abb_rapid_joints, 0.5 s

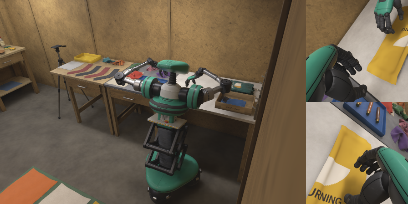R joints 107 38 -87 95 111 -60 -32, 530 -10 78, 0 2 -100, 9 100 2, 57, tips 15 11 124, 21 83 125, 4 83 125, -13 84 121, -28 85 109. L joints 65 96 -25 132 104 -59 8, 449 242 196, 14 -9 -99, -82 55 -16, 29, tips 15 -25 124, 21 -69 125, 4 -69 125, -13 -69 122, -28 -71 109. Torso joints 140. Base. Camera -1395 -652 1164, 74 42 -53, 46 -89 -5
T_ROB_R: MoveAbsJ [106.7,38.2,-87.4,95.4,110.8,-59.9,-32.0], vmax, fine, tool0;
T_ROB_R: g_MoveTo 57.0;
T_ROB_R: Set_thumb [14.7,10.9,124.0];
T_ROB_R: Set_index [21.2,83.0,125.1];
T_ROB_R: Set_middle [4.0,82.8,125.0];
T_ROB_R: Set_ring [-12.9,83.6,121.4];
T_ROB_R: Set_little [-27.8,85.1,109.0];
T_ROB_L: MoveAbsJ [64.9,96.3,-25.2,132.1,103.6,-59.0,8.0], vmax, fine, tool0;
T_ROB_L: g_MoveTo 28.8;
T_ROB_L: Set_thumb [15.0,-25.0,124.2];
T_ROB_L: Set_index [21.2,-68.8,125.2];
T_ROB_L: Set_middle [4.1,-68.9,124.8];
T_ROB_L: Set_ring [-12.8,-69.4,121.9];
T_ROB_L: Set_little [-28.0,-71.2,108.9];
Set_torso [139.8];
Set_base [0.0,0.0,0.0];

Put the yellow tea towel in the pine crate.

T_ROB_R: MoveAbsJ [104.9,34.8,-86.6,91.6,112.2,-61.6,-37.9], vmax, fine, tool0;
T_ROB_R: g_MoveTo 56.9;
T_ROB_R: Set_thumb [14.8,11.0,124.1];
T_ROB_R: Set_index [21.1,83.2,125.1];
T_ROB_R: Set_middle [4.0,82.9,125.0];
T_ROB_R: Set_ring [-12.8,83.3,121.1];
T_ROB_R: Set_little [-27.8,85.3,109.0];
T_ROB_L: MoveAbsJ [65.6,97.5,-25.8,130.8,107.2,-58.5,3.9], vmax, fine, tool0;
T_ROB_L: g_MoveTo 28.6;
T_ROB_L: Set_thumb [14.9,-24.2,124.2];
T_ROB_L: Set_index [21.0,-69.0,125.4];
T_ROB_L: Set_middle [4.1,-68.8,124.7];
T_ROB_L: Set_ring [-12.7,-69.0,121.7];
T_ROB_L: Set_little [-28.0,-71.3,108.9];
Set_base [0.1,0.2,0.0];
